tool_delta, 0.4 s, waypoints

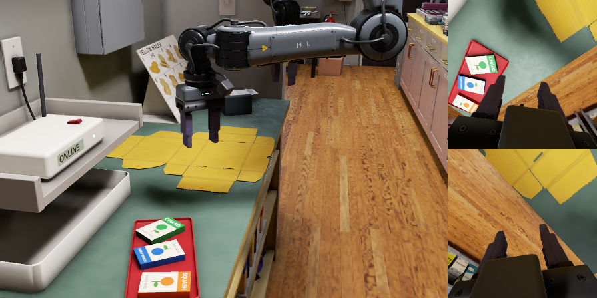R 190 347 1521, 1 100 0, -71 0 70, 54. L -51 363 1011, 0 100 0, 88 0 47, 54. Base. Camera 1350, 0 36 93, 100 0 0

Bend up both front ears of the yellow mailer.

R545460580499500439446 L480603546500501555446
